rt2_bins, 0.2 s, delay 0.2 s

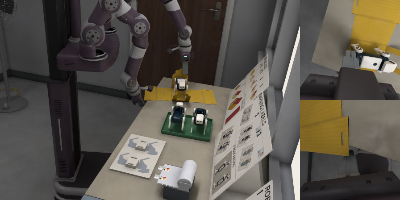R 290 -57 769, 30 45 -84, 17 -89 -42, 0. L 520 92 911, 11 0 -99, 1 -100 0, 1. Base. Camera 346 -1619 1636, -1 88 -47, 100 4 5

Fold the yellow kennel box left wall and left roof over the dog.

0 129 128 138 128 128 128 255 128 128 128 128 128 128 255 128 128 128
